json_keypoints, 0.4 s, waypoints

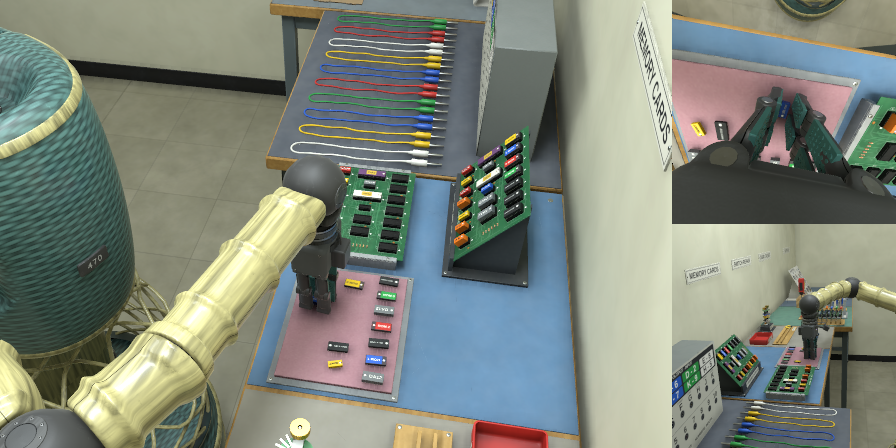R 551 149 32, 0 0 -100, -27 96 0, 16. Camera 989 -457 911, -40 60 -69, 83 55 0
{"arm": {"points": [551.2, 148.4, 151.7, 555.8, 131.5, 31.7, 546.2, 166.2, 31.8]}}

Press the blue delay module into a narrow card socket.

{"arm": {"points": [551.0, 149.4, 151.8, 553.6, 139.7, 31.8, 548.3, 159.0, 31.8]}}
